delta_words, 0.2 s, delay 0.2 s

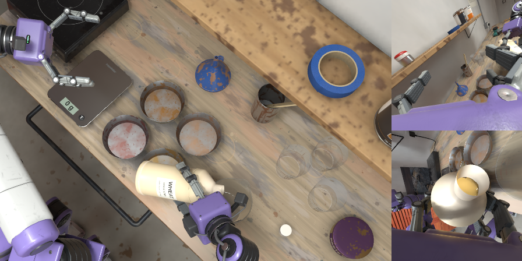R 21 1056 214, -42 57 70, 18 81 -56, 86. L -184 873 471, 99 7 -8, -10 30 -95, 128. Camera 2148, 4 95 31, 100 -4 0

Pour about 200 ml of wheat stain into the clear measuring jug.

R left 3 tipaway 2 tipleft 9 close 10 L left 1
